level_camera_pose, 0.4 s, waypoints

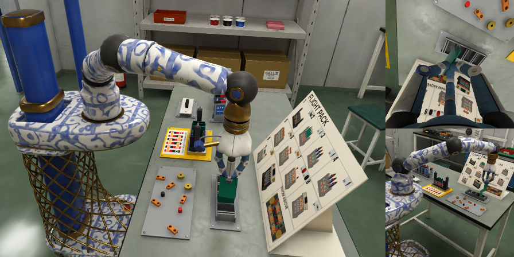R 117 511 589, 1 100 0, 20 0 98, 0, tips 0 -8 147, 5 5 145, -5 5 146. Base. Camera 658, 2 53 85, 100 -4 0
R529628397501600500520500598000t500500500i500500500m500500500 B500500500

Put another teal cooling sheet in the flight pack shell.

R525614416500600499579500561008t500517490i482489488m518488486
